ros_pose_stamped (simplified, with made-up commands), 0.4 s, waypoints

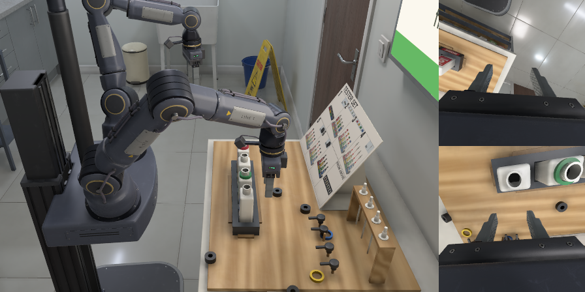R 514 -189 170, -1 0 -100, 13 99 0, 52. L 320 328 295, 0 0 -100, -23 97 0, 67. Base. Camera 292 -1119 907, 7 84 -53, 100 -9 0
right_pose: {position: {x: 0.5142, y: -0.1893, z: 0.1695}, orientation: {x: -0.066, y: -0.998, z: -0.001, w: 0.003}}
right_gripper: {position: 0.0521}
left_pose: {position: {x: 0.3199, y: 0.3284, z: 0.2946}, orientation: {x: 0.113, y: -0.994, z: 0.001, w: 0.001}}
left_gripper: {position: 0.0674}
base: {forward: 0.0000, left: 0.0000, turn_left: 0.000}

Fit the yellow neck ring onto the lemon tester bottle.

right_pose: {position: {x: 0.5843, y: -0.3297, z: 0.1115}, orientation: {x: 0.021, y: -1.000, z: -0.002, w: 0.001}}
left_pose: {position: {x: 0.3197, y: 0.3279, z: 0.2947}, orientation: {x: 0.113, y: -0.994, z: 0.001, w: 0.001}}
